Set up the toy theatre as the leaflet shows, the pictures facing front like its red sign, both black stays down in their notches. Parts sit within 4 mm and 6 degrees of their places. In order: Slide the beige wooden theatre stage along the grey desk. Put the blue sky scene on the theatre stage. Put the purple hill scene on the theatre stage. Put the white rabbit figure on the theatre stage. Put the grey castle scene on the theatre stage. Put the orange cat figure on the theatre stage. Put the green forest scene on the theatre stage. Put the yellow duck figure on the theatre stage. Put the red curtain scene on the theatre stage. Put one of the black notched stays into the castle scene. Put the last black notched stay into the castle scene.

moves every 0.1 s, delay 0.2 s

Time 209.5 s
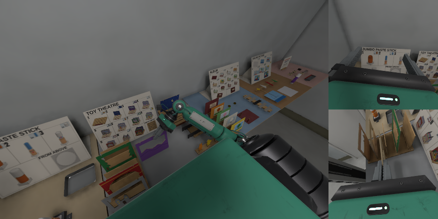C546 R488635326438560448453525585002e599633313 L336565256461530587592504539110e380636187 E470546

R534498545506500503500e512487505
R532498545506500503500e508489505
R533498545505500503500e506489507
R532498546505500503500e504489509
R532498546506500503500e502490510
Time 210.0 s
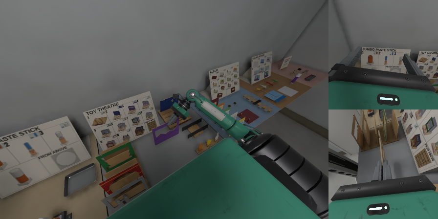C546 R507634348436561453452515586002e609625314 L336565256461530587592504539110e380635187 E470546

R532498545506500502500
R530498546506500502500
R524499548505500502500
R516500552504501502500
R504501553503501501500
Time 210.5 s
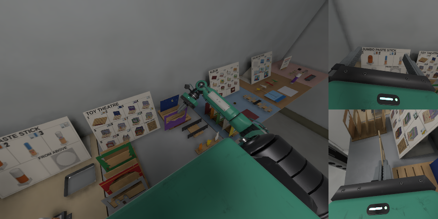C546 R523634373433561459451505587002e610619319 L336565256461530587592505539110e380636187 E470546

R494502553502500500500
R486502552502500500500
R481503549
R481507542
R485511532
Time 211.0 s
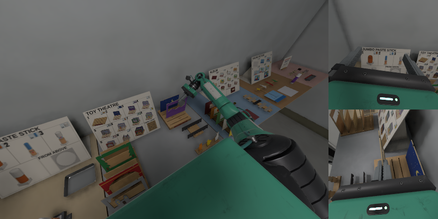C546 R525634400431561461451500587002e595614335 L336565255461530587592505539110e380636187 E470546

R491514518
R496515506
R499510500
hold
hold
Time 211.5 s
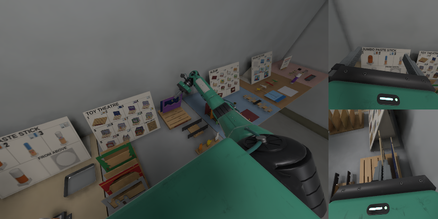C546 R520640415431561462451499587002e581610345 L336565255461530587592505539110e381636187 E470546

hold
hold
hold
R499498498
hold
hold
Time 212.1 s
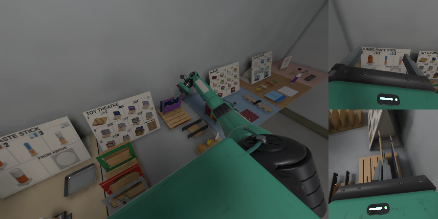C546 R519641415431562462452499587002e580610345 L336565255461530587592505539110e381636187 E470546

hold
R500500499
R500502499
R499504499500499499500
R500504499
R500504499
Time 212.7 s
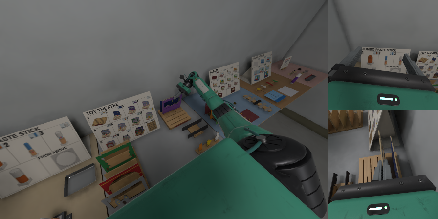C546 R519642415431562462452499587002e580610345 L336565255461530587592505539110e380636187 E470546

R501504498
R500505498
R500504499
R500504499e493503500
R500504499
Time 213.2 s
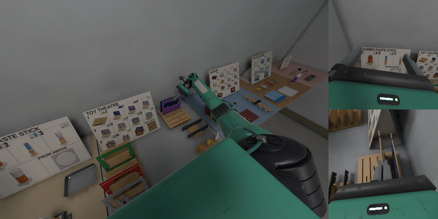C546 R519645415432562462451500587002e579611345 L336565255461530587592505539110e380636187 E470546

R500504498
R501504499
R501504499
R500504499
R500503499
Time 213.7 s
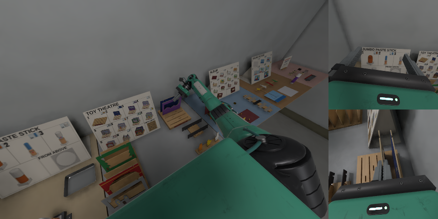C546 R519647415432562462451500587002e578612345 L336565255461530587592505539110e381636187 E470546

hold
R500500498500500500500
hold
hold
R500500499500500500518
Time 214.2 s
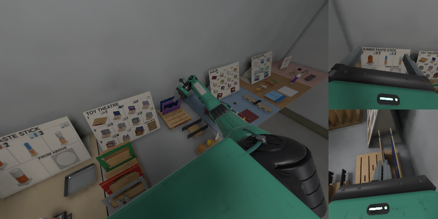C546 R519649415432562462451500587002e577612345 L336565255461530587592505539110e381636187 E470546

hold
hold
hold
R503493500
R509483503
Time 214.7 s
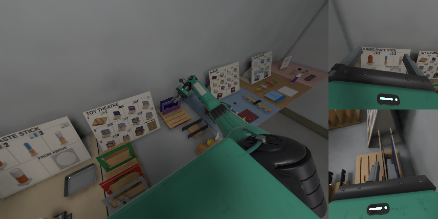C546 R519649415432562462451500587020e577612345 L336565255461530587592505539110e381636187 E470546

R516471507
R522461510
R526465505500505500503
R528479493500512499500
R528496481499517498503
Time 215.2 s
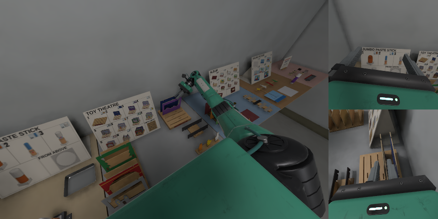C546 R524639418432562462451500587020e580607347 L336565255461530587592505539110e381636187 E470546

R526504475499520498500e550521459
R524509474499520498503
R524511474499520498500
R524510475499520498504
R524510475499520498500
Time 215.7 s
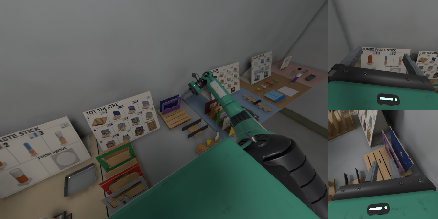C546 R537636410426564482478501598029e603613331 L336565255461530587592505539110e380636187 E470546

R524510474499520498503e534503454
R524510474499520498500e529504453
R524510474499520498503e524504452
R525511474499520497500e520505452
R525511474499520497504
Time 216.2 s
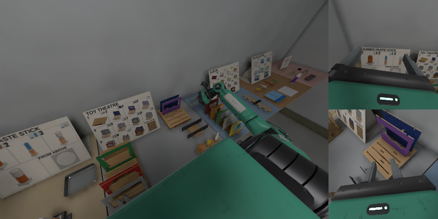C546 R549641397426567509514503599036e624615306 L336565256461530587592505539110e380635187 E470546

R525510474499519498500
R525510474499519498503
R525511473499520497500
R526510473499520497503
R526510473499520497500
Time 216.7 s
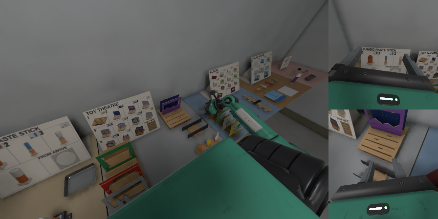C546 R562647384437570533548503588046e632618281 L336565256461530587592505539110e380635187 E470546

R526510474499520498504e491511452
R526511473499520498500
R526512471499519498500
R527515467500516497500
R526517465500512498500
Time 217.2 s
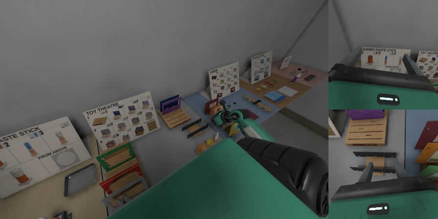C546 R575652371455573552576502564053e629622255 L336565256461530587592505539110e380636188 E470546

R523517466500507499500
R518515471500503500503
R514513477
R509509484
hold
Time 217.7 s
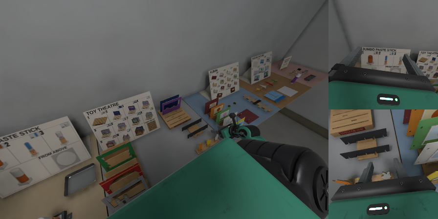C546 R588660355467574559587500549056e623622231 L336565256461530587592504539110e380636188 E470546

R501501498
hold
hold
hold
hold
hold
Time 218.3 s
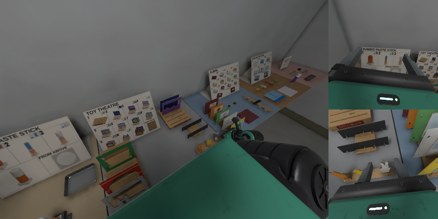C546 R590663351467574559587500549056e622621227 L336565256461530587592505539110e380636188 E470546

hold
R501500500
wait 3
R500508499
R499516499500499500500
R500519498
R502517497
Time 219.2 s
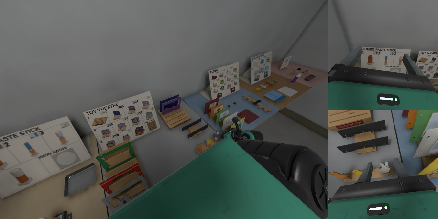C546 R590664351467574559587500549056e622621227 L336565256461530587592505539110e380636188 E470546

R502514496
R502511496
hold
hold
hold
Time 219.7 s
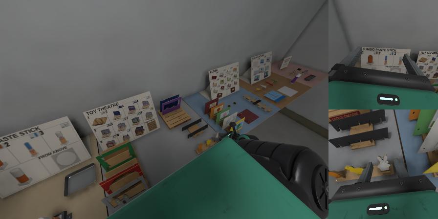C546 R590672350467574558587500550056e620623226 L336565256461530587592505539110e380636188 E470546

R501500500500500500495
hold
R500500500500500500496
hold
R500499499500500500495
